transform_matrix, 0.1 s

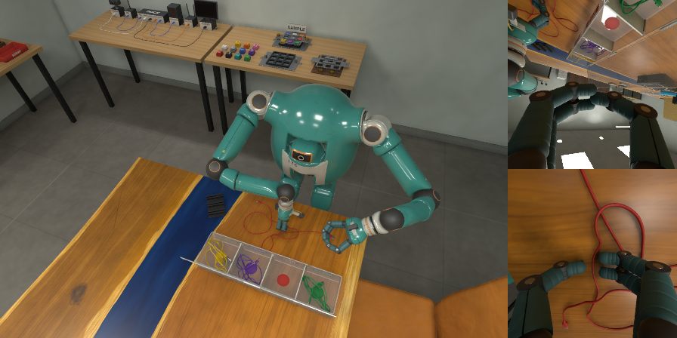R 313 -17 766, -1 2 -100, 100 -4 -1, 16, tips 0 -17 130, 12 16 131, -12 16 131. L 475 168 1014, 32 -79 -53, 88 45 -14, 0, tips 0 6 129, 12 -3 130, -12 -3 130. Base. Camera 1058 188 2017, -60 -28 -75, -37 93 -4
right matrix: 0.044 0.999 -0.010 0.313 0.999 -0.044 0.016 -0.017 0.015 -0.010 -1.000 0.766; gripper: 0.016; thumb: 0.000 -0.017 0.130; index: 0.012 0.016 0.131; middle: -0.012 0.016 0.131
left matrix: -0.346 0.882 0.320 0.475 0.419 0.451 -0.788 0.168 -0.839 -0.139 -0.526 1.014; gripper: 0.000; thumb: 0.000 0.006 0.129; index: 0.012 -0.003 0.130; middle: -0.012 -0.003 0.130
base: 0.000 0.000 0.000

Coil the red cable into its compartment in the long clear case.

right matrix: 0.044 0.999 -0.010 0.313 0.999 -0.044 0.016 -0.017 0.015 -0.010 -1.000 0.763; middle: -0.012 0.016 0.130
left thumb: 0.000 0.006 0.128
